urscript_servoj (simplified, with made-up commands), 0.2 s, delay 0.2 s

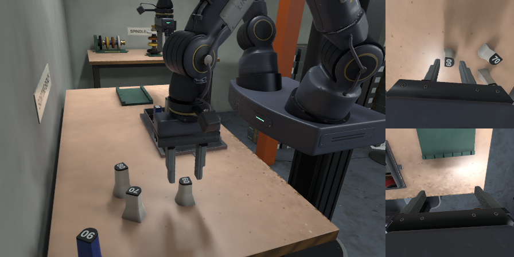R joints 8 6 -20 111 -19 55 -17, 341 -401 182, 0 0 -100, -1 -100 0, 110. L joints -18 44 -36 98 6 41 72, 482 269 63, 0 0 -100, 100 -7 0, 43. Torso joints 437. Base. Camera 644 700 364, -34 -85 -41, -93 35 5
right: servoj([0.1442, 0.0996, -0.3416, 1.9354, -0.3353, 0.9679, -0.3049])
right: rq_move(0)
left: servoj([-0.3062, 0.7607, -0.6295, 1.7106, 0.1116, 0.7177, 1.2550])
left: rq_move(156)
set_torso([0.437])
set_base([0.000, 0.000, 0.0000])

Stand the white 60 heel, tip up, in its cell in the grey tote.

left: servoj([-0.2842, 0.7944, -0.6144, 1.7207, 0.1282, 0.6658, 1.2530])
left: rq_move(249)
set_base([0.000, 0.000, -0.0001])
